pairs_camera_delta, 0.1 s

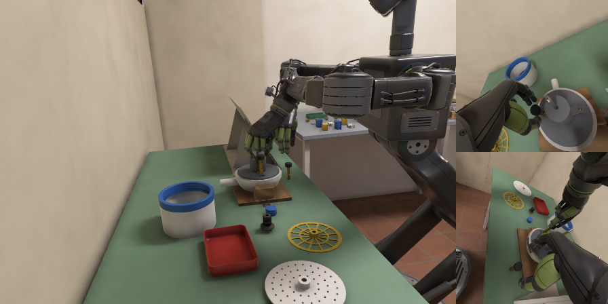R 214 -20 1084, 7 95 31, -48 30 -83, 68, tips 15 5 124, 24 89 126, 6 89 126, -10 40 66, -22 39 59. L 101 6 960, 5 91 41, 90 -21 37, 31, tips 15 -24 124, 24 -70 125, 6 -70 125, -10 -40 66, -21 -39 60. Base. Camera 457, -7 -95 -31

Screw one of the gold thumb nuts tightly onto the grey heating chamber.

R: position x=+0 y=+0 z=+0 grip=-1 thumb thumb_x=+0 thumb_y=+0 thumb_z=+0 index index_x=+0 index_y=-1 index_z=+0 middle middle_x=+0 middle_y=+0 middle_z=+0 ring ring_x=+0 ring_y=+0 ring_z=+0 little little_x=+0 little_y=+0 little_z=-1 | L: position x=+0 y=+3 z=+0 rotation rx=+5.0 ry=-19.3 rz=-9.8 grip=-8 thumb thumb_x=+0 thumb_y=-4 thumb_z=+1 index index_x=+0 index_y=+4 index_z=+1 middle middle_x=+0 middle_y=+5 middle_z=+0 ring ring_x=+0 ring_y=+0 ring_z=+0 little little_x=+0 little_y=+0 little_z=+0 | base forward=+0 left=+0 turn_left=+0.0
